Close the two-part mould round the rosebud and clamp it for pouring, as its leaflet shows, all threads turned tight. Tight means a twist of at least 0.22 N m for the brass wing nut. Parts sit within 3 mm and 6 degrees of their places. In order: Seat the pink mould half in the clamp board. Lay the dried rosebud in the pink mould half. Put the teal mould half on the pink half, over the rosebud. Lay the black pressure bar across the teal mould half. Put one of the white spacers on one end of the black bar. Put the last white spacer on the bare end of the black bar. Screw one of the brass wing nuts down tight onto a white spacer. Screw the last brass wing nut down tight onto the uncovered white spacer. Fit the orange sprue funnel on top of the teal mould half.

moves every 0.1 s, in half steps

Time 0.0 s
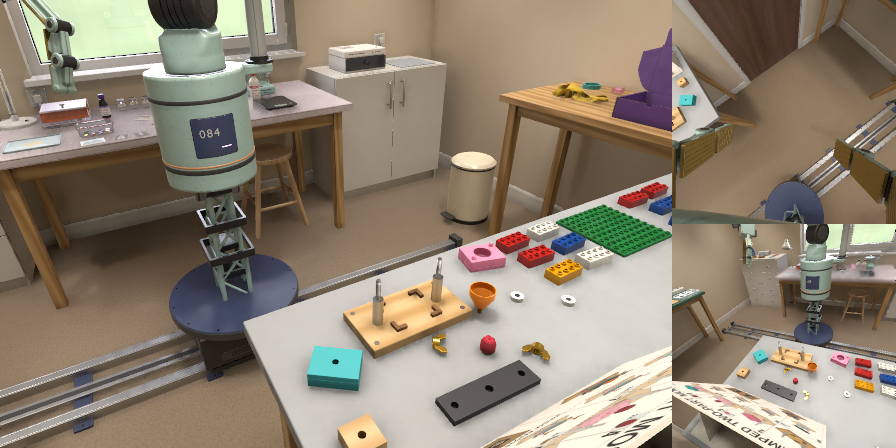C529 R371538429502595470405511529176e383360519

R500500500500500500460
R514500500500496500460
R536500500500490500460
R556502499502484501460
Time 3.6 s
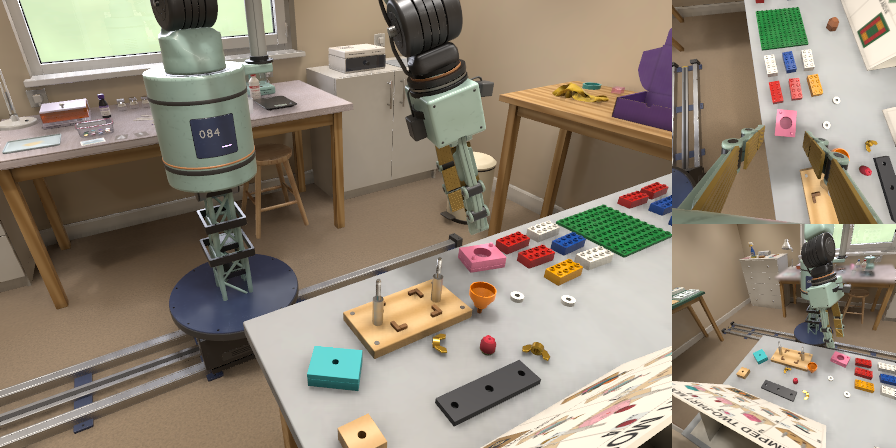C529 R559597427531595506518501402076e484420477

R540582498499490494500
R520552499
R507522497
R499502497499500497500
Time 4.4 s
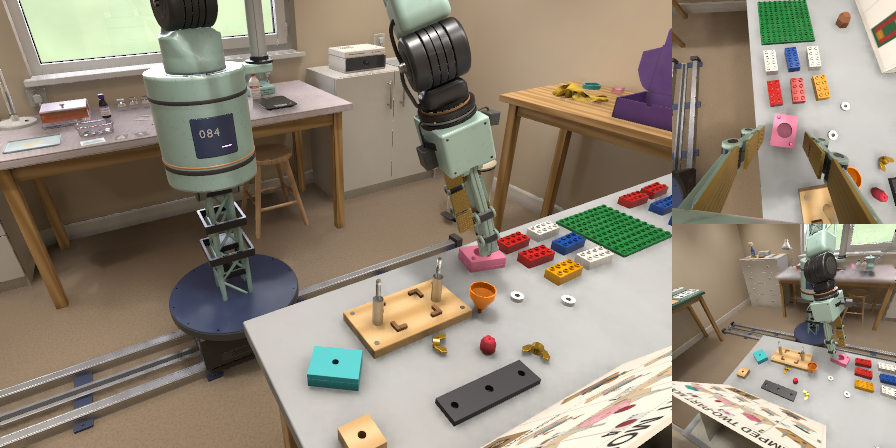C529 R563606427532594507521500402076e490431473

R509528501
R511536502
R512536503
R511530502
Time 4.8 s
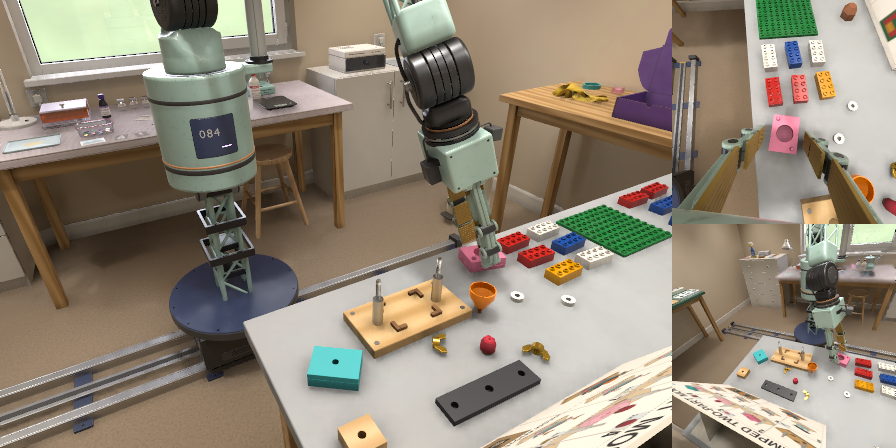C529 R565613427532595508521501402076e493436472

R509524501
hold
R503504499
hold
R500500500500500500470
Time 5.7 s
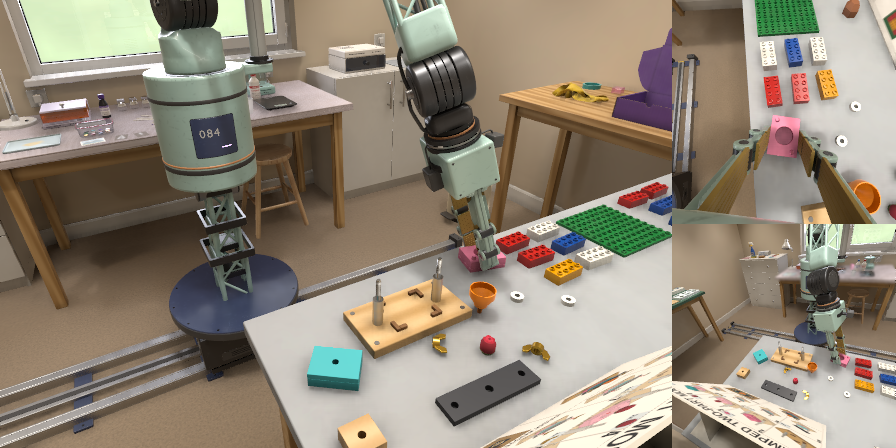C529 R566616427532594507521500402053e494439471

hold
hold
hold
R500474500500500500493
R500442500500500500504
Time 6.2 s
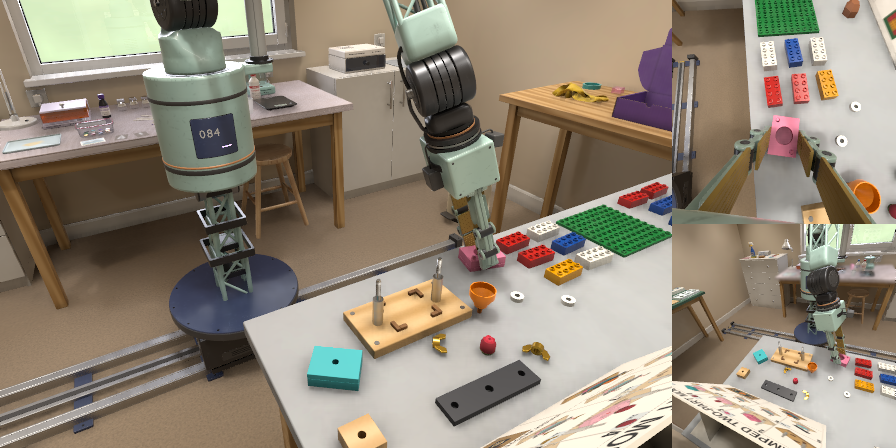C529 R566614427532594507521500402051e494438472

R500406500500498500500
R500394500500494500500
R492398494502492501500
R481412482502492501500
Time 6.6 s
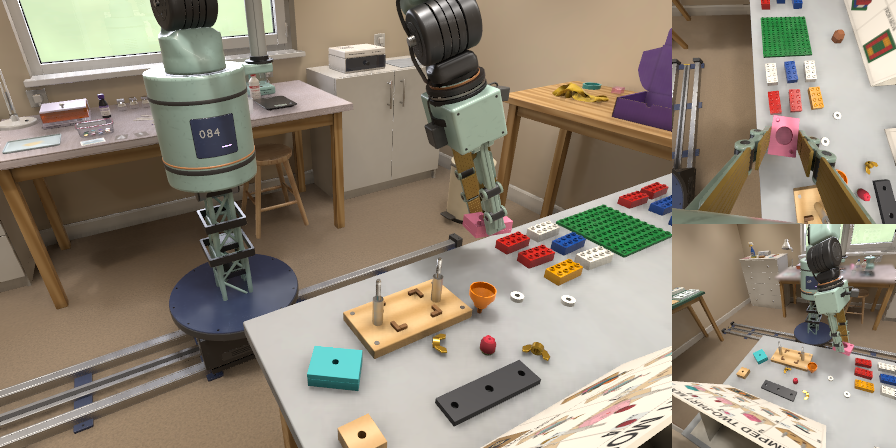C529 R566596427533594507523499403050e488423477

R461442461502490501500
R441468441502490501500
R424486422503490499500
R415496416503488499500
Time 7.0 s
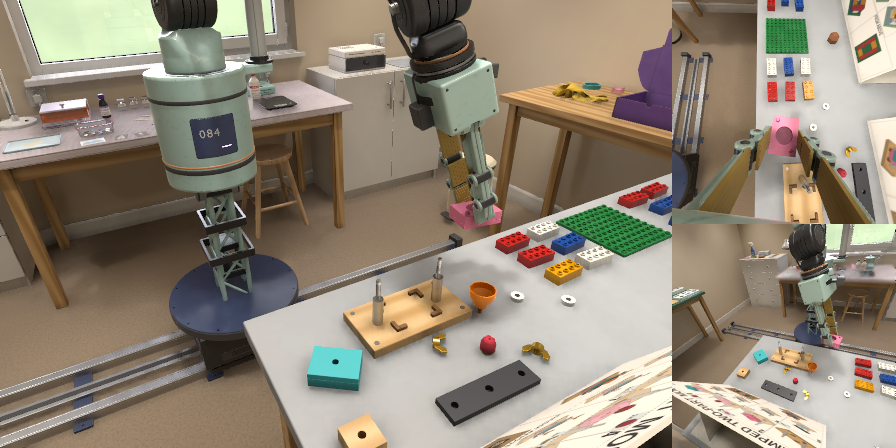C529 R554585416531595510531500405049e478420472

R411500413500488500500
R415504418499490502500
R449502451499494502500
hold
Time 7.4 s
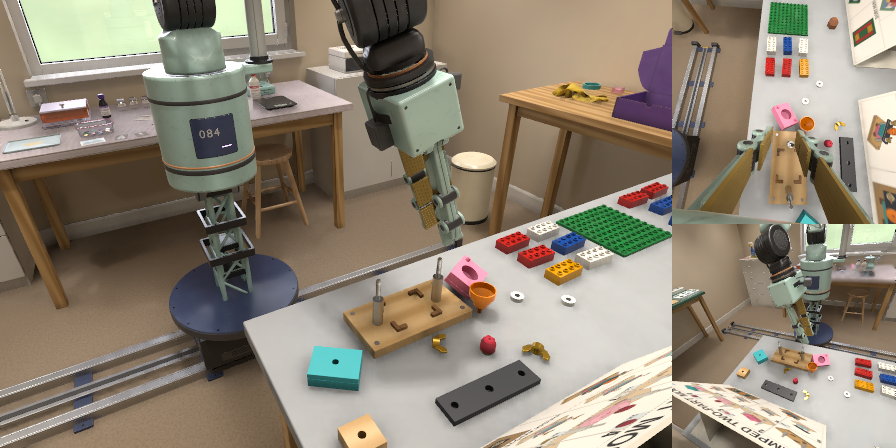C529 R538585400531594514538501407045e468424462

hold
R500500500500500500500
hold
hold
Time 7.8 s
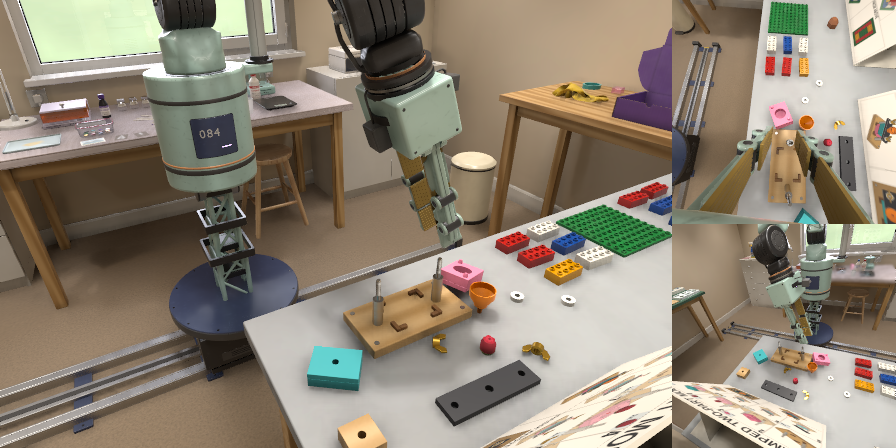C529 R538585400531594514538501408045e468424462

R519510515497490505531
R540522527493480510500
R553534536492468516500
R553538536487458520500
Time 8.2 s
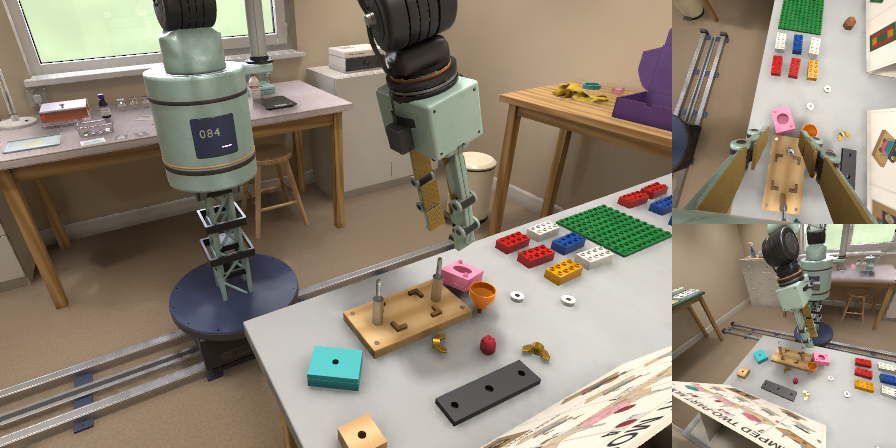C529 R544589404523596515550501414066e475428464

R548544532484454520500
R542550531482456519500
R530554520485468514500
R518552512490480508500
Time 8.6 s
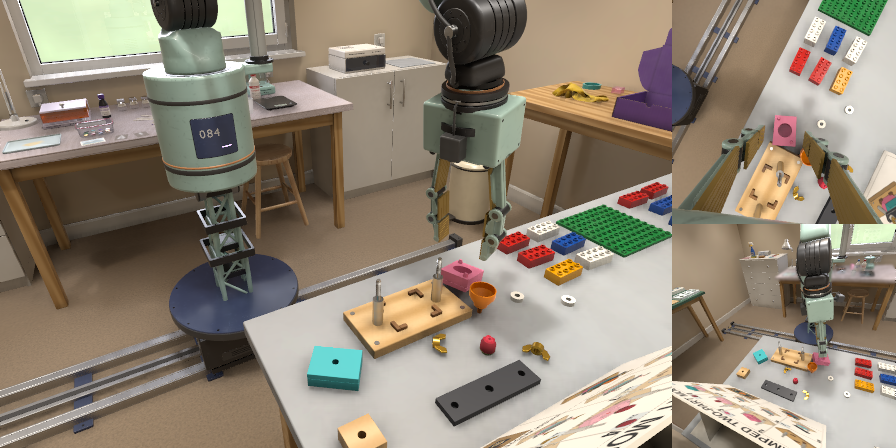C529 R553599410507599509574501432076e490436470

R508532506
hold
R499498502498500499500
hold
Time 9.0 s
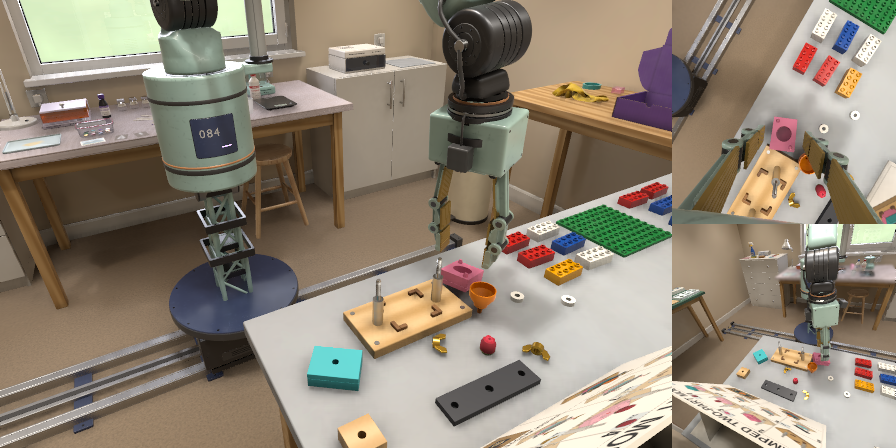C529 R554603411505600507576500435076e492438470

R500504500
R500512500
R502528501
R503538502
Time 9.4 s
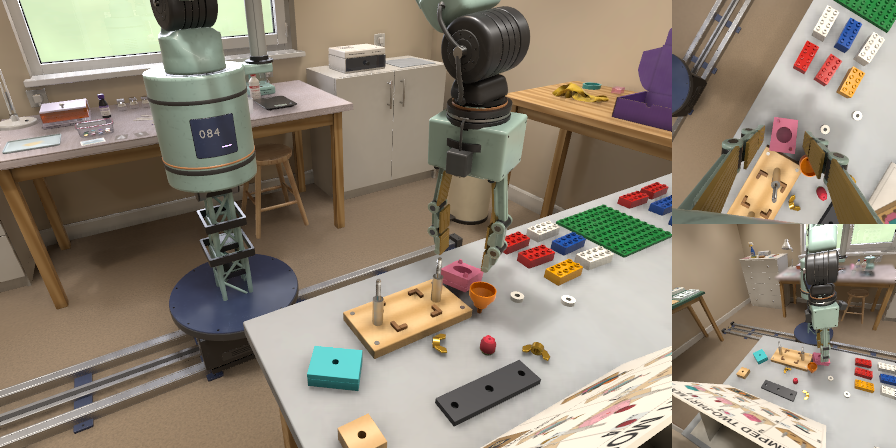C529 R554606411505600507576500435076e493440470

R502538501
R502532501497500501500
R500524500
R502514501
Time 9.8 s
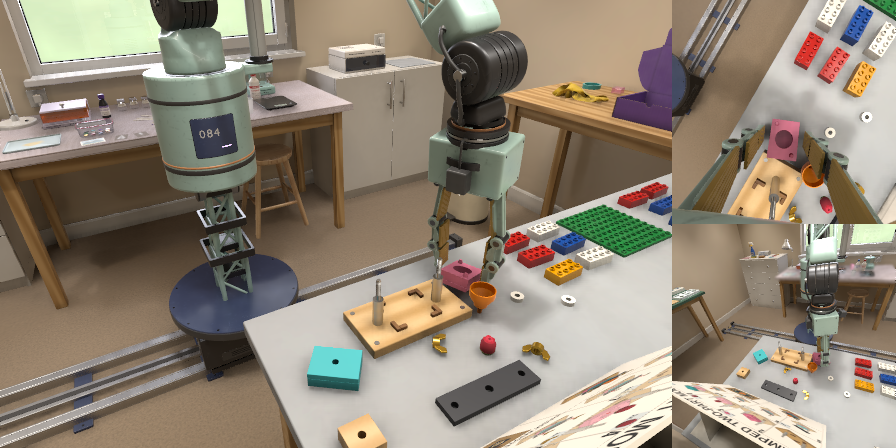C529 R554613412505600506576500435076e495445469

R500504500
hold
R500498500500500500470
hold
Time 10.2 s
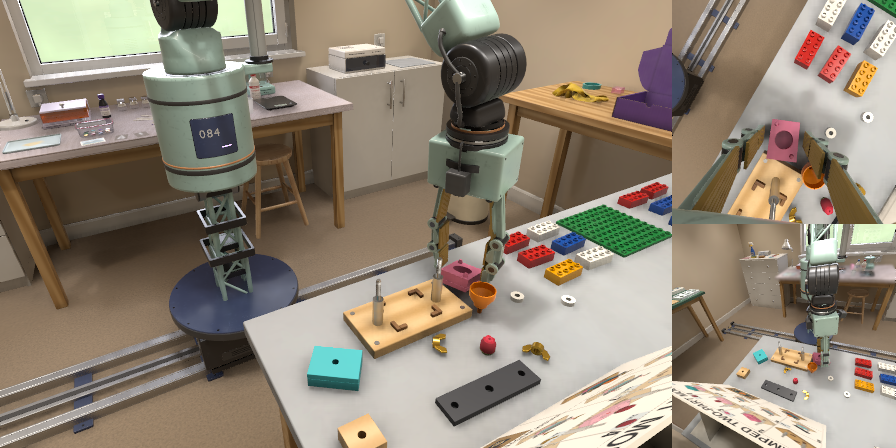C529 R554613411505600506576500435076e495445469

hold
hold
hold
hold
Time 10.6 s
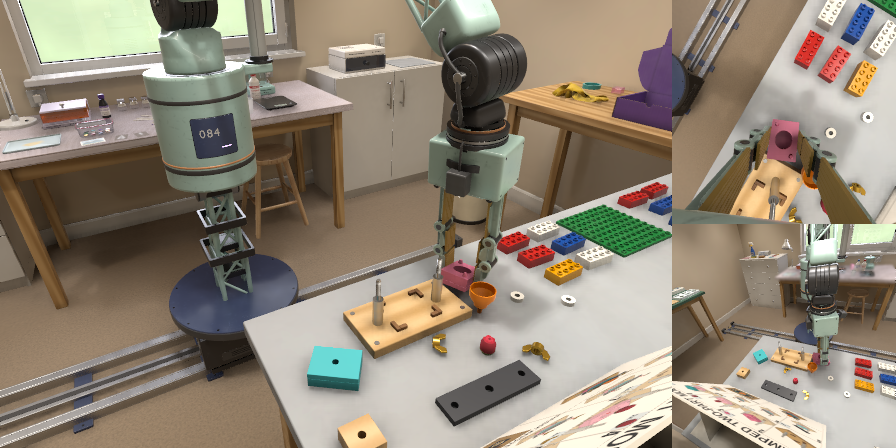C529 R554613411505600506576500435051e495445469

hold
hold
R500476500501500498494
R500446500501502498500
R500412500502506497500
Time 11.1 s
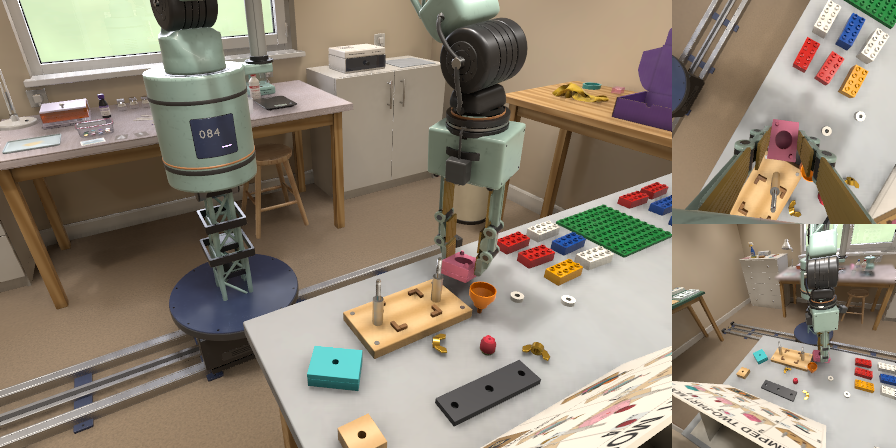C529 R554606411506600506576499435051e494441470

R498398499505510496500
R491400496509512497500
R485410487511512495500
R467436470509514494500
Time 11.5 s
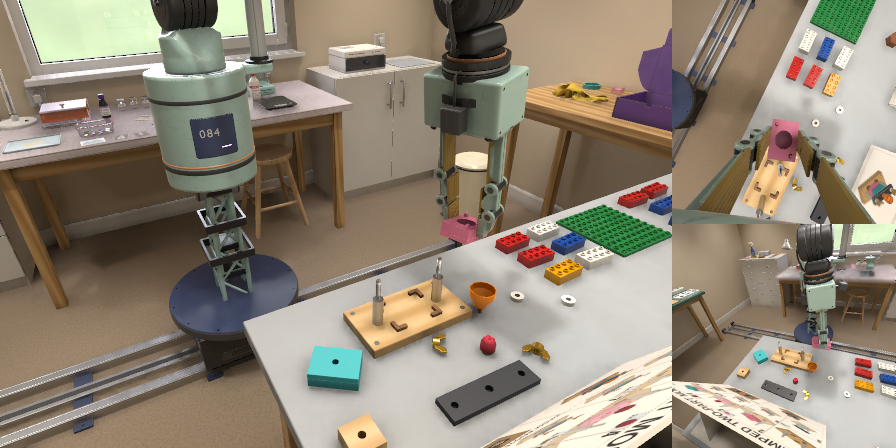C529 R552586410510599509570500428050e487428472

R446462454510514492500
R426484438509516490500
R416498428511520488500
R416506431508520488500
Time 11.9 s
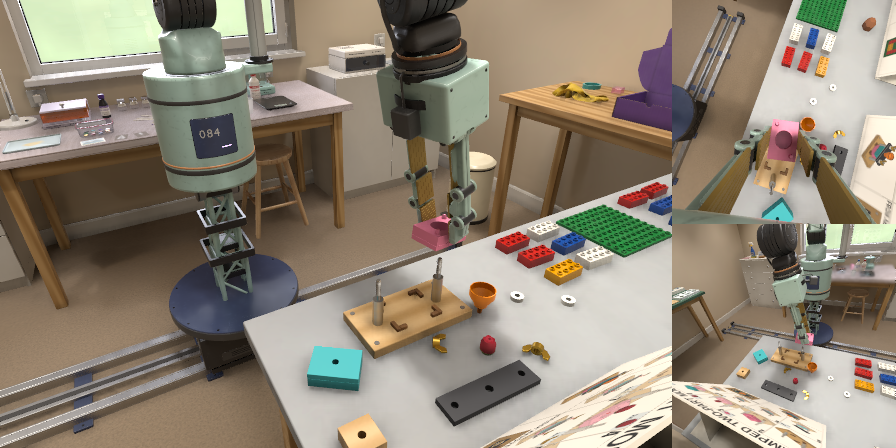C529 R539583399517598513561500421050e473426464

R424516437507518490500
R444538455504514493500
R462560470503514495500
R483584486503512495500
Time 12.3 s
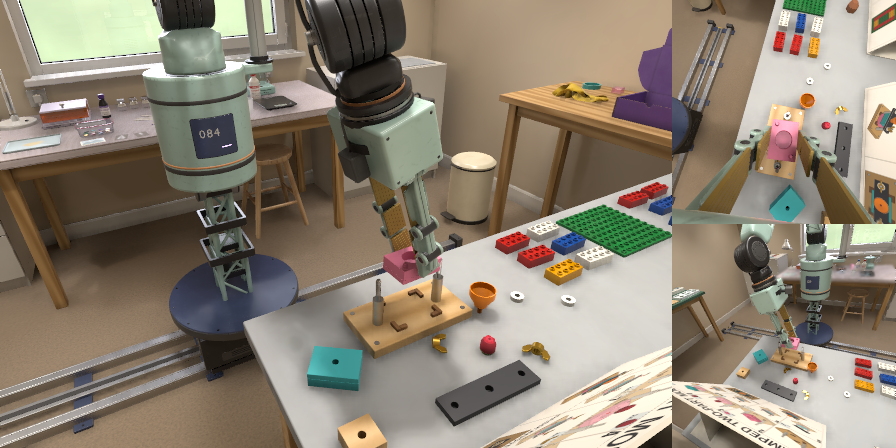C529 R526593388526595516551501414050e463433454

R496592495502512494500
R501582498
R502560501498506496500
R499530502498504499500
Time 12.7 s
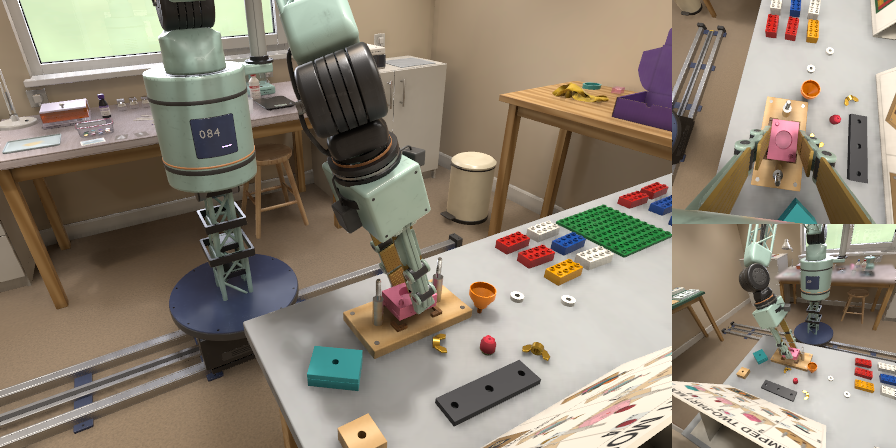C529 R526608388530594516546500411050e464443448

hold
hold
hold
R501502503
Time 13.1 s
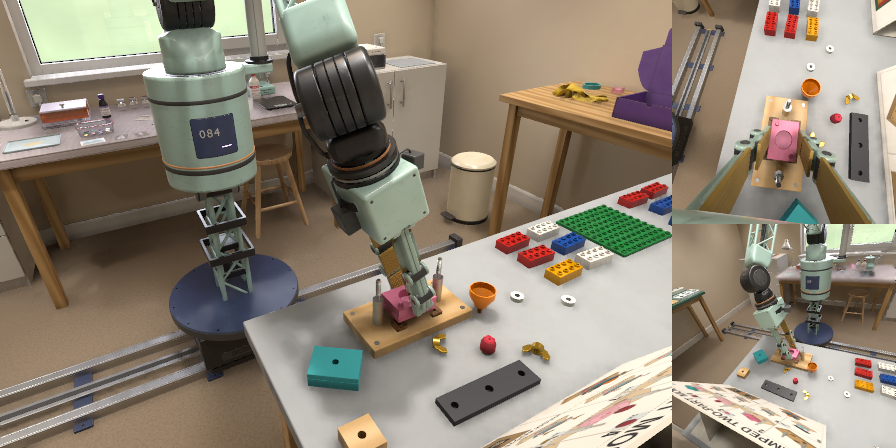C529 R526608388530594515546500411050e464443448

hold
R499506502
R500510500
R500514500
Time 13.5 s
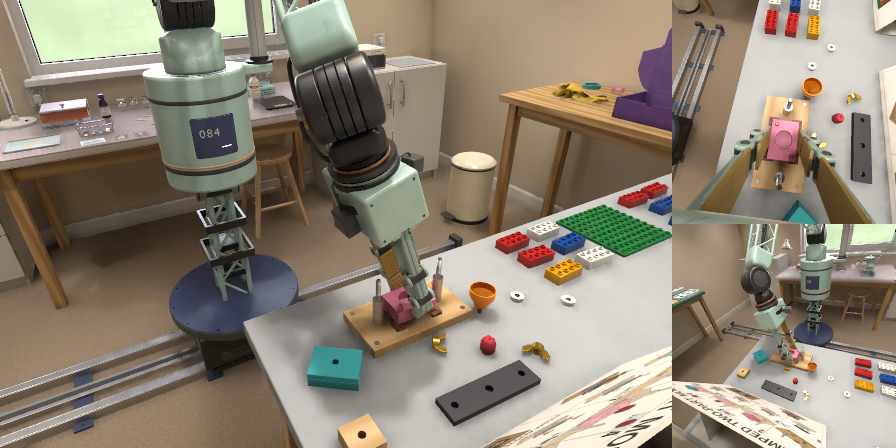C529 R526610388530594516546500411050e464444448

R500512500
hold
hold
R500504500500498500515
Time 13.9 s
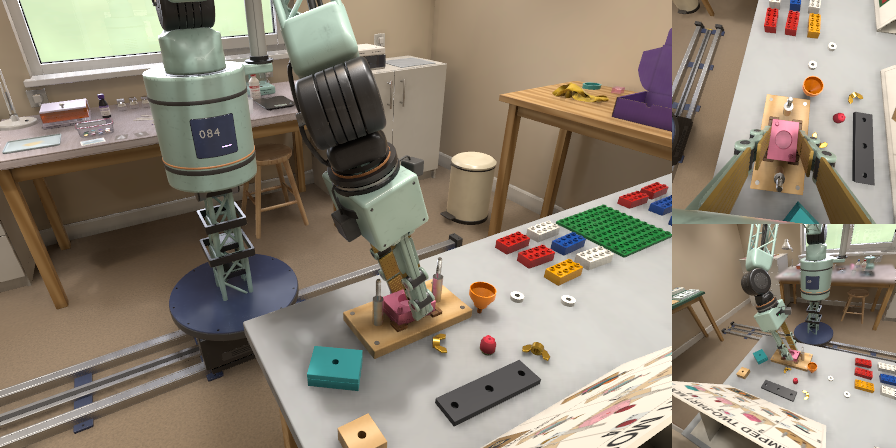C529 R526611388530594516546500411050e464445447

hold
hold
hold
hold
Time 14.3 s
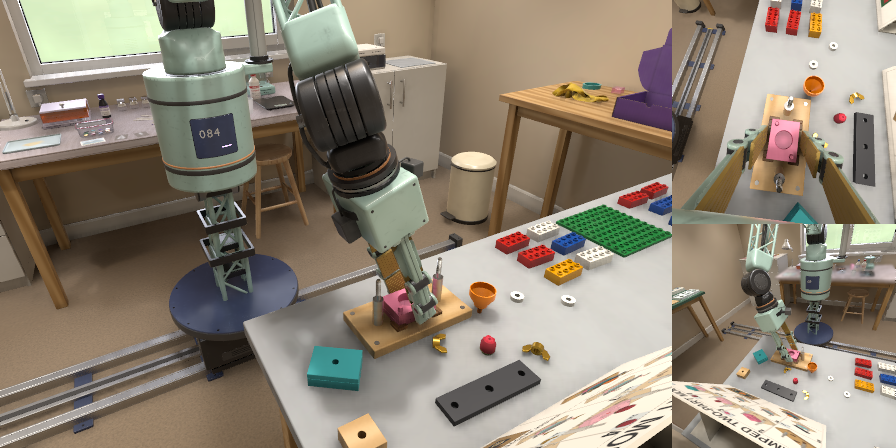C529 R526611388529594516547500411066e464446447

hold
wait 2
R500470500
R501440498498500499474
R505414496489490495500
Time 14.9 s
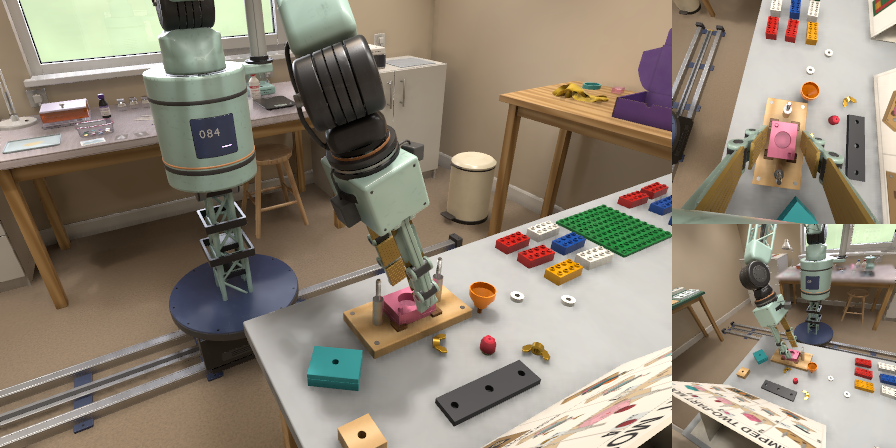C529 R526605388530594515546500411066e463441449

R513412492477480492500
R527430485467470492500
R541454479460466495500
R550484473457464503500
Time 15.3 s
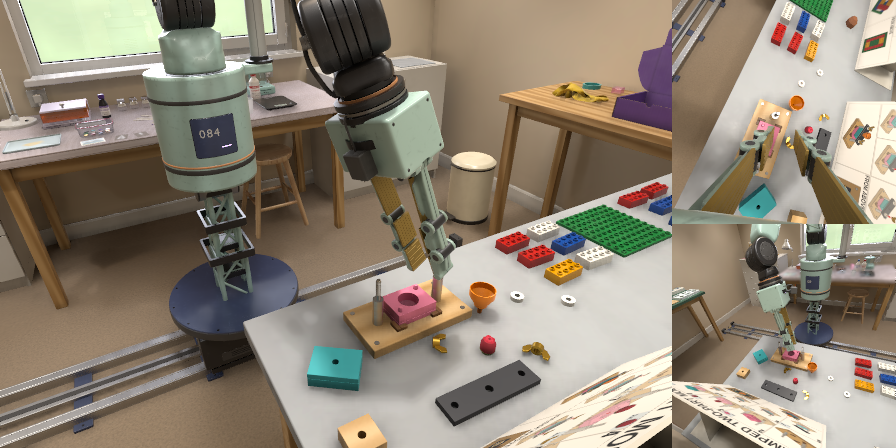C529 R531591385534594501562478425040e463427457

R550492473456464509500
R548496472457462514500
R545502473459464521500
R543500476465470523500
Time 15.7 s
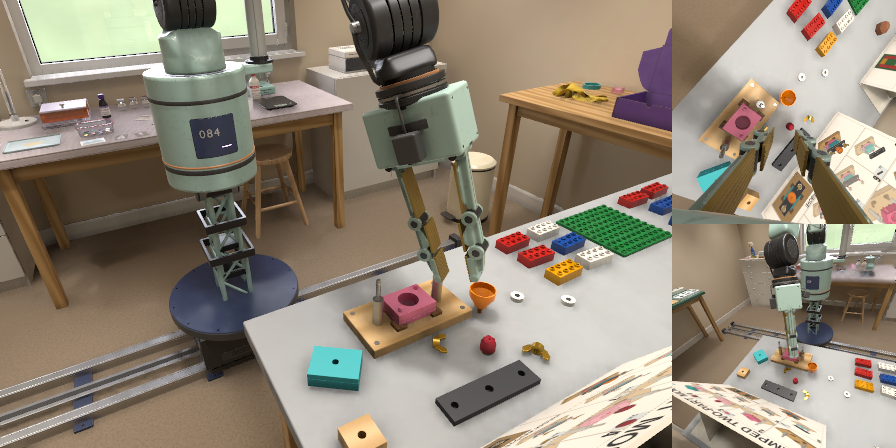C529 R542590379527594479584467457040e472425464

R540502481473474523500
R532506481476476525500
R533512479480474530500
R540518476482472534500
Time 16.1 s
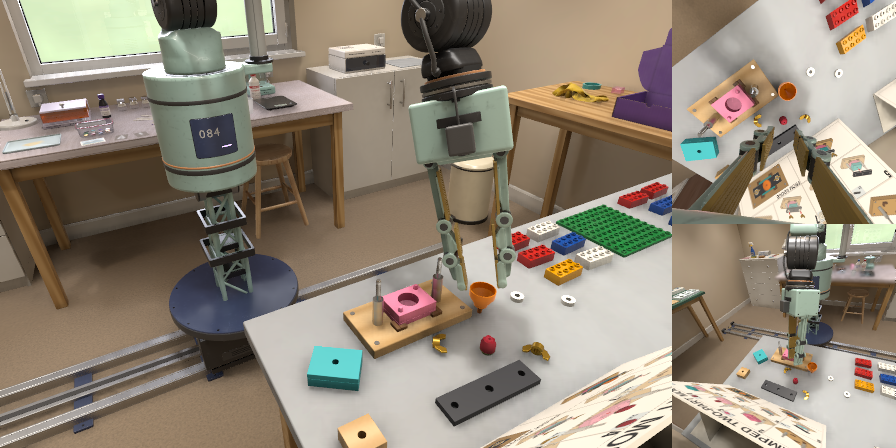C529 R549591375514594470595479479040e483430468

R534540475485474536500
R522564479487474537500
R511574483491480528500
R505572489
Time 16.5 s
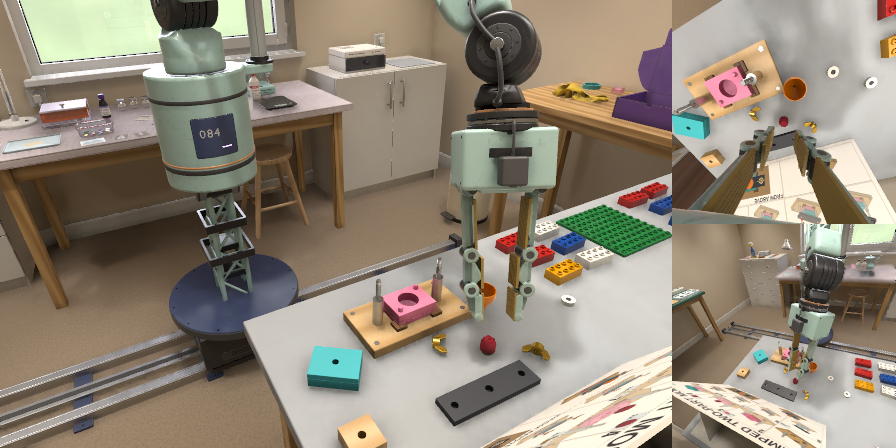C529 R554602371500594466600499496040e495445468

R499548494
R498522496497500501500
hold
hold
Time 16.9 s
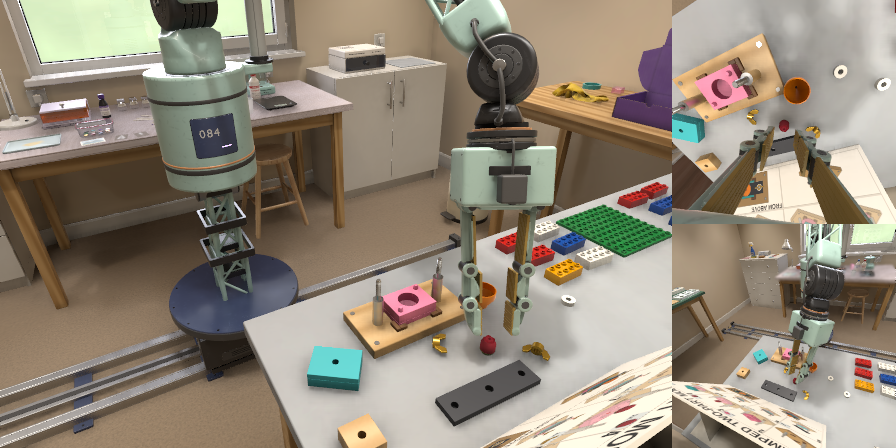C529 R554608371499594465600500497040e497451467

R500502500
hold
R498504499
R498516496
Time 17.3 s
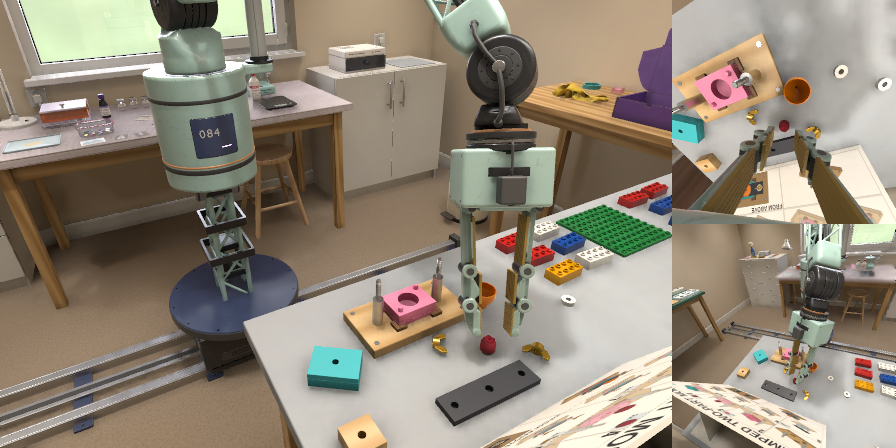C529 R554608371499594465600500497040e497451467

R497528491500502500500
R498530489
R498522492
R501512496
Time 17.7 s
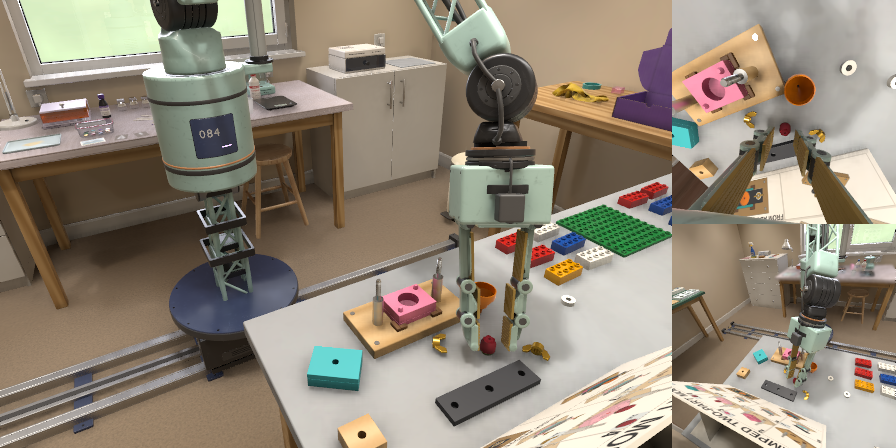C529 R553614369498594465600500496040e497456465

hold
hold
R500498500498500499478
hold
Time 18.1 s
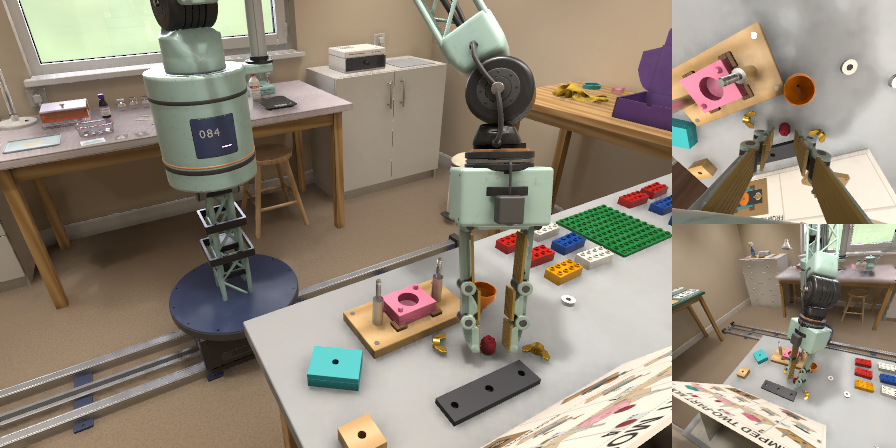C529 R554614369499593464600500496038e497456465

R500500500500500500500
hold
R498500499
hold
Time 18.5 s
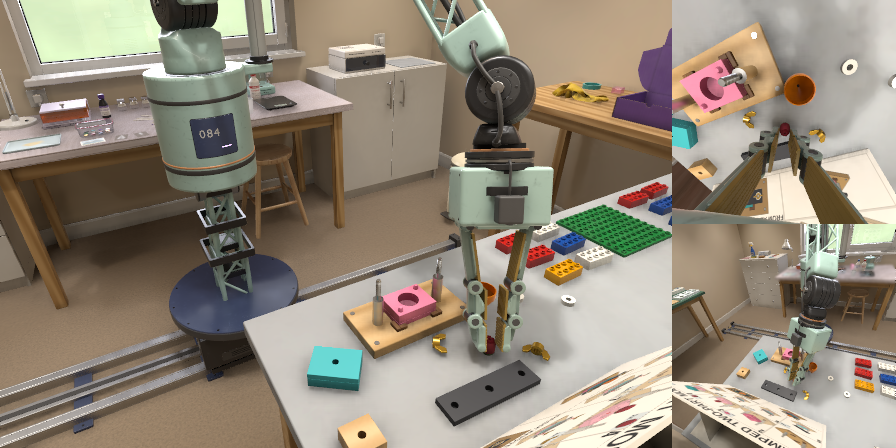C529 R553614368498593464600500496020e497456465

hold
R500500500500500500497
hold
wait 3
R496476502500502500500
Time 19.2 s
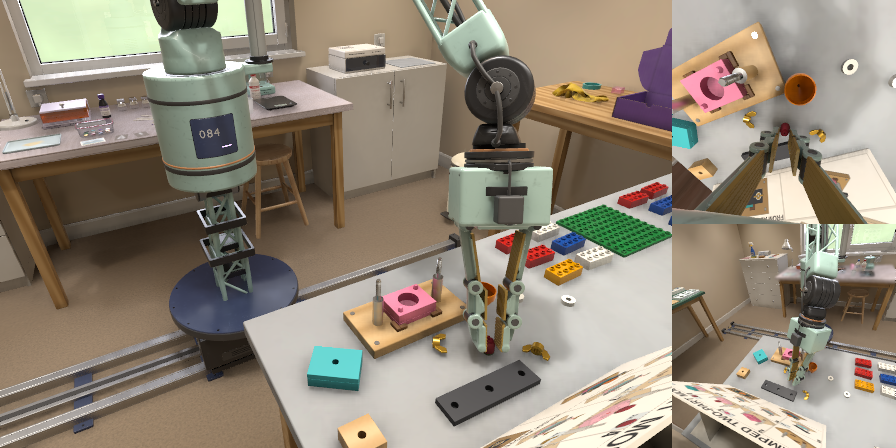C529 R553614368499593464600500496019e497456464

R489452509500506500500
R470434523500518500500
R449444536502532501500
R431460545502544501500
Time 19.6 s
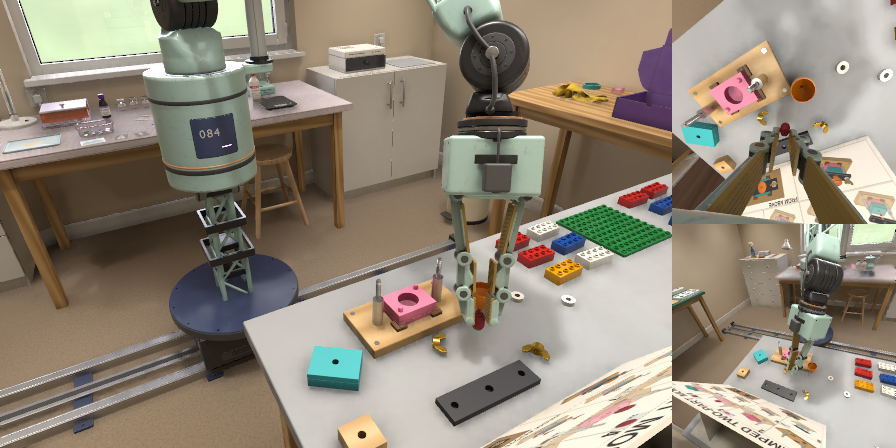C529 R549604372496593464599499487019e494444468

R420476554502550501500
R418492558503548502500
R424502552502542504500
R440510539502530504500
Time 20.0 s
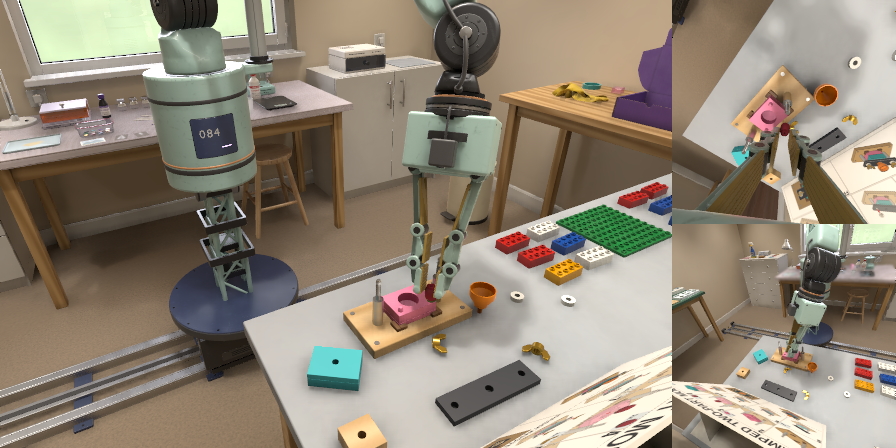C529 R531600384485593467588498453019e491434472

R458518530502518504500
R477514516
hold
hold
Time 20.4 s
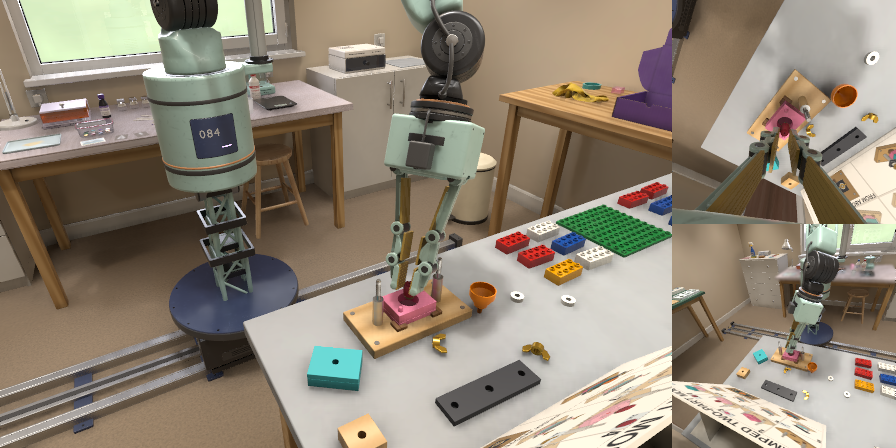C529 R526602388482593469584498446019e491434472

hold
R499512502
R499520502
R500526500
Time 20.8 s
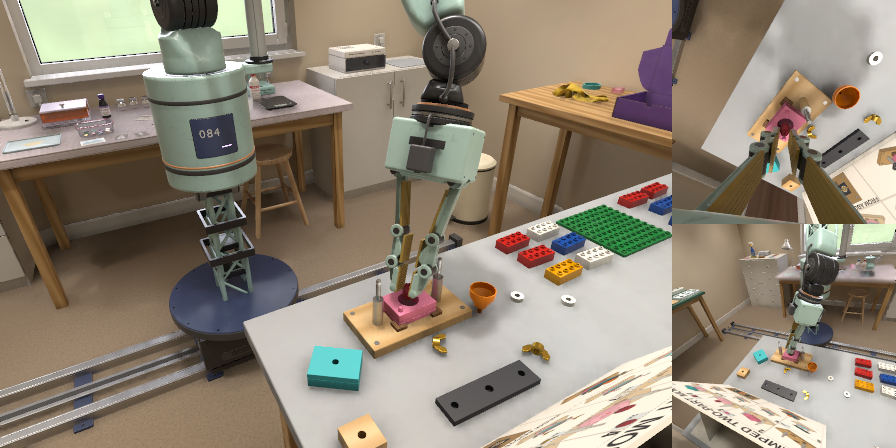C529 R526604388481593470584500446019e491435471

R500522500
R500512500
R500504500
hold
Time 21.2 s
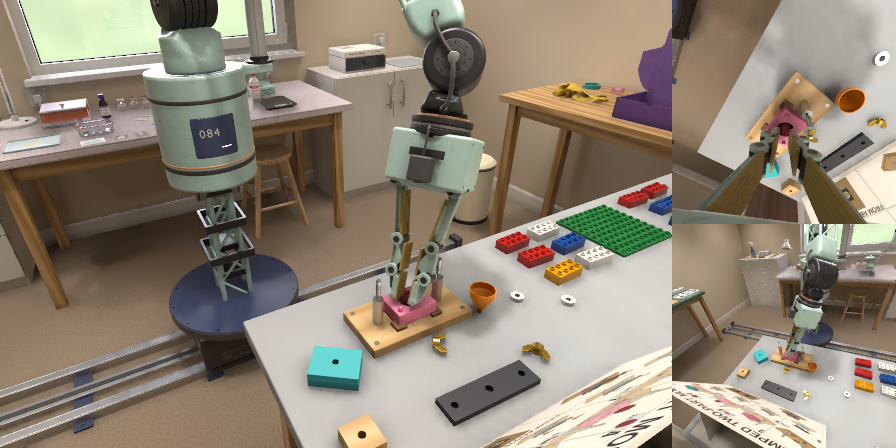C529 R526607388481593470584500446019e492437470

hold
R500500500502500501510
hold
hold
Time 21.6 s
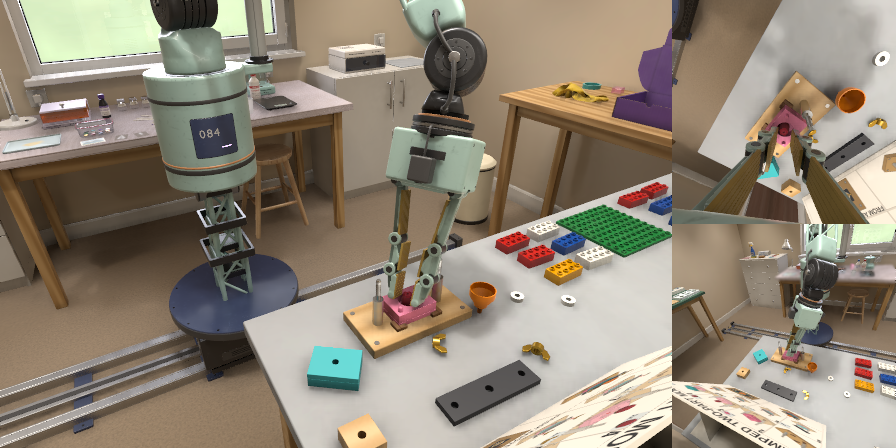C529 R526607388480594470584501446029e492438470

R500500500
hold
hold
R500474500499502497540
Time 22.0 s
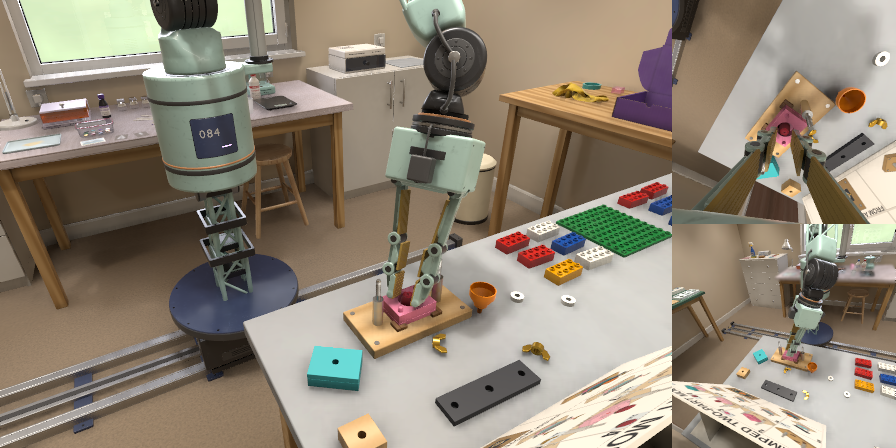C529 R526607388480594470584500446029e492438470

R499444497497506493540
R490414491492516483539
R475412483489526473500
R458426469490532464500
